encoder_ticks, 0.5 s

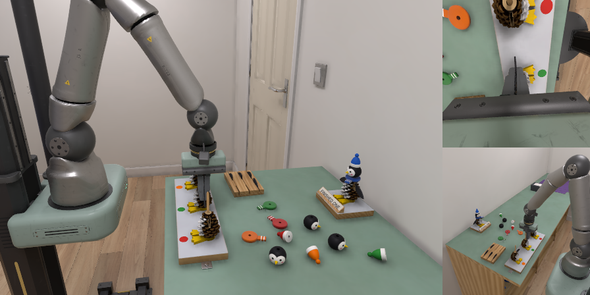R joints 14 13 1 135 -1 32 -103, 376 -79 82, 0 0 -100, -100 -1 0, 2. Torso joints 481. Base. Camera 303 -783 485, 16 92 -35, 99 -17 0
2210,2201,2062,3585,2038,2408,880,2,481,0,0,2048

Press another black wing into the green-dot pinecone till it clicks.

2209,2210,2063,3587,2036,2397,883,0,481,0,0,2048
